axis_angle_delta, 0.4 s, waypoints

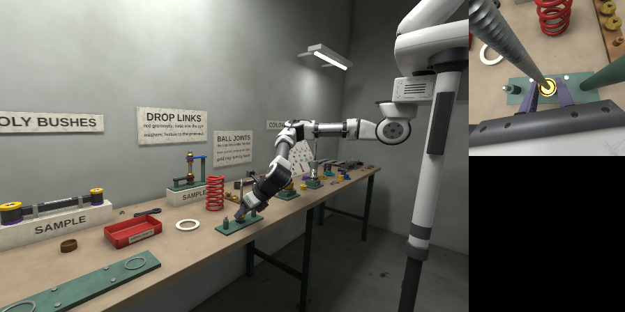R 619 421 782, 64 4 -77, 7 -100 1, 33. Base. Camera 127 1017 1119, 66 -74 -15, -74 -67 2

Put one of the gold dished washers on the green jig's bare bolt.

position: 0.0 0.0 -0.5; rotation: -0.62 0.77 0.13 0.3; gripper: 4.5
